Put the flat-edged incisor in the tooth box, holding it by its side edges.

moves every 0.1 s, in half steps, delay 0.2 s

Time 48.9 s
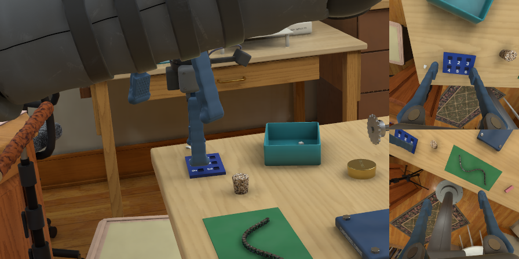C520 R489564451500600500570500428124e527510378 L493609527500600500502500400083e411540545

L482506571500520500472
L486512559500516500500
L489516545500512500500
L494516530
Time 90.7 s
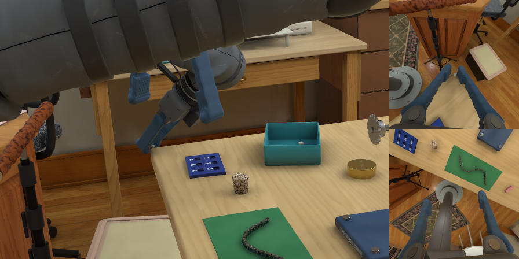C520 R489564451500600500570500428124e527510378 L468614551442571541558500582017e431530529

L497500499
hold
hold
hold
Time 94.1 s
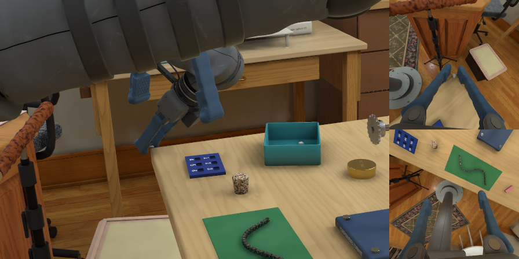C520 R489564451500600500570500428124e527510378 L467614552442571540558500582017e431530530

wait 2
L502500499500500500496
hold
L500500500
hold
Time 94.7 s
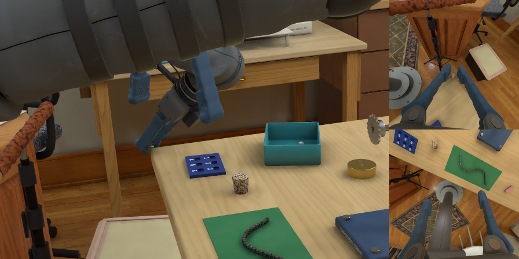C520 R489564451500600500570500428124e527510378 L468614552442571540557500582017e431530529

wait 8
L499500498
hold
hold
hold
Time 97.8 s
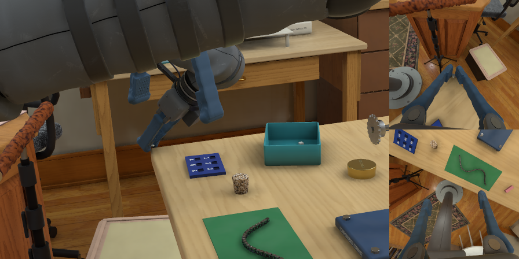C520 R489564451500600500570500428124e527510378 L468613552442571540558500582007e431529530

L510488492
L517490487
L522492485
L522494485
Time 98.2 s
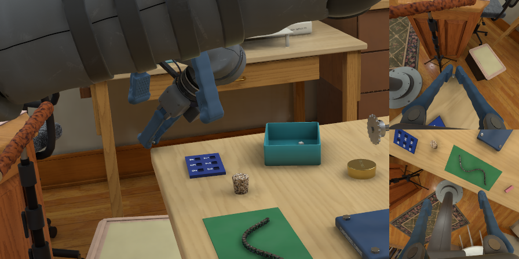C520 R489564451500600500570500428124e527510378 L469611551442571540558500582007e432528529

L518496487
L514498491
L507498495
hold
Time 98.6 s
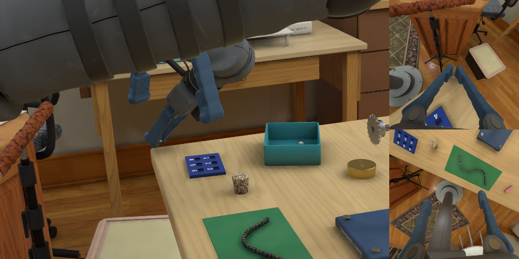C520 R489564451500600500570500428124e527510378 L472610548442571540557500582007e434529525

hold
hold
L510496498500506500500
L519492495500512500500
L535484491499522498500
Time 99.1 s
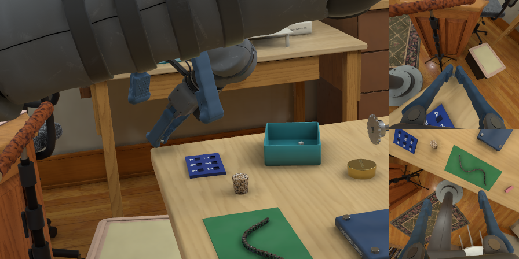C520 R489564451500600500570500428124e527510378 L473610548442571541558500581007e435529525

L549476488497530499500
L561470487497538499500
L567468485496542500500
L571468484496544500500
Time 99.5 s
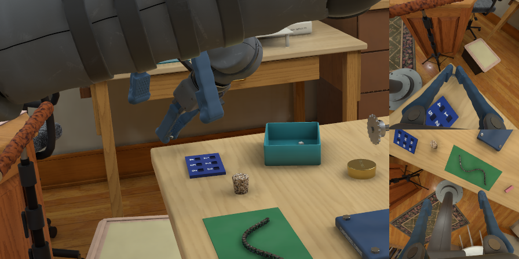C520 R489564451500600500570500428124e527510378 L481607546450572549571501571007e437528523

L571468484497544499500
L573470483497544497500
L573472483497544497500
L575478482497542499500
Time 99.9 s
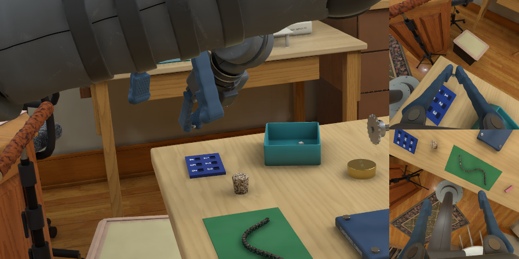C520 R489564451500600500570500428124e527510378 L493601543465573558587502550007e438526520

L575486482496542500500
L576494481496544500500
L576498481497544497500
L578500479497544497500
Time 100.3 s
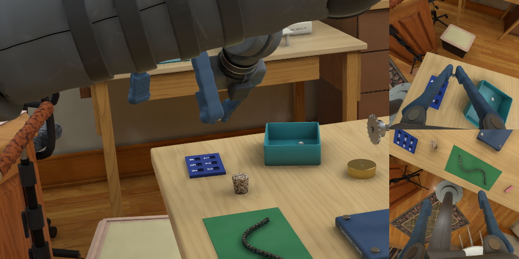C520 R489564451500600500570500428124e527510378 L506598540481575563597503526007e440528517

L578502479497544497500
L578500481497544497500
L578502481497546497500
L579500478497546497500e506502489
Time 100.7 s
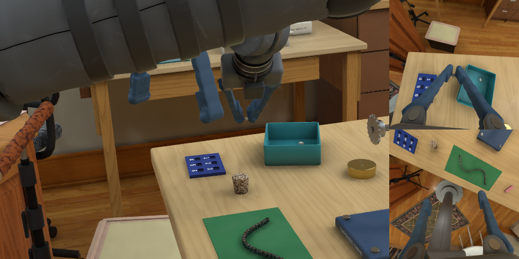C520 R489564451500600500570500428124e527510378 L520598537498577564600502500007e442530515

L578502479495544498500
L574504480497540497500
L564510484497536497500
L548524490497528497500
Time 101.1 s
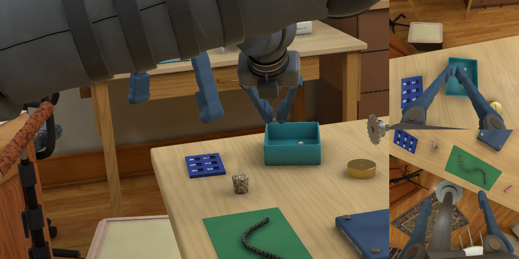C520 R489564451500600500570500428124e527510378 L534598533515578560597502474007e444531511

L530534501
L516544507499508498500
L507546506
L502540506
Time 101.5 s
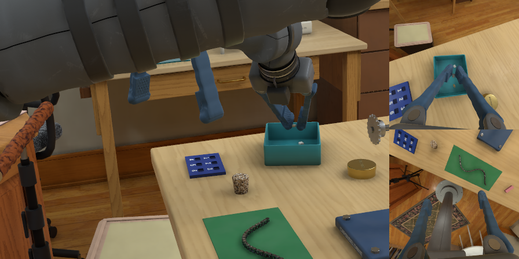C520 R489564451500600500570500428124e527510378 L540603532523579557593500462007e445535509

L501534504
L501524504
L500516500
hold
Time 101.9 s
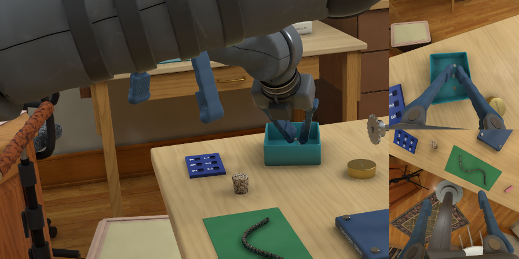C520 R489564451500600500570500428124e527510378 L541609533524579557592500462007e445539508

hold
hold
L499502503
L496504501
L494508502
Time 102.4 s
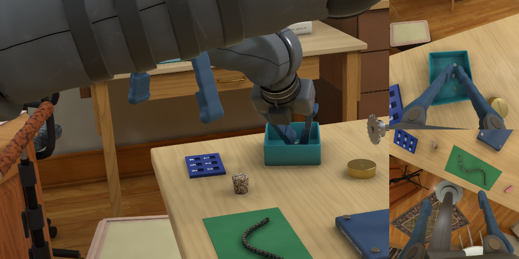C520 R489564451500600500570500428124e527510378 L541610533524579557592500462007e445539508

L496508500
L498508501
L500506500
L500504500
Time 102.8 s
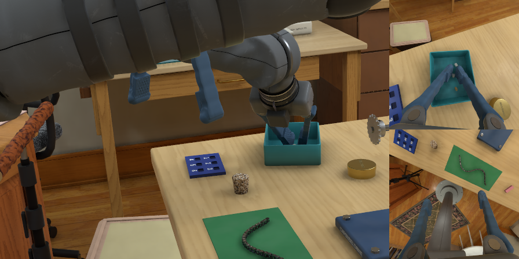C520 R489564451500600500570500428124e527510378 L540612533524579557592500462007e444540508

L500504500
L499504498
L499506498
L500500500
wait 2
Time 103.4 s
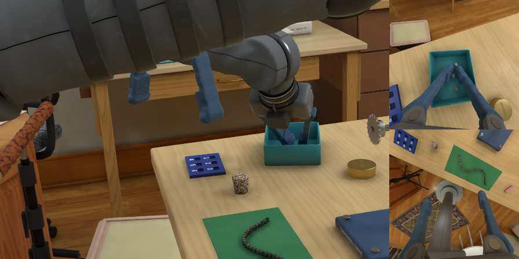C520 R489564451500600500570500428124e527510378 L540612533524579557592500462007e444540508

hold
hold
hold
L500500500500500500508
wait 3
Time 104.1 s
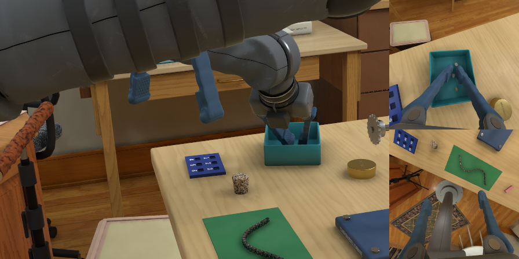C520 R489564451500600500570500428124e527510378 L540612533524579557592500462008e444540508

L500498500
L500488500
L500472500
L500452500
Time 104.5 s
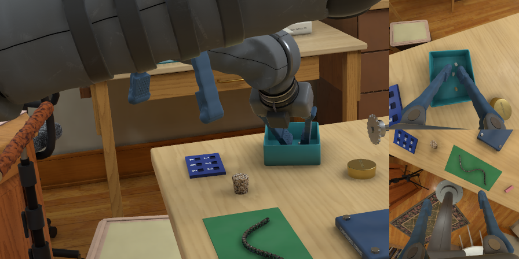C520 R489564451500600500570500428124e527510378 L540612533524579557592500462015e444540508

L494436500500500500503
L483426500
L468420501500500500522
L451418502
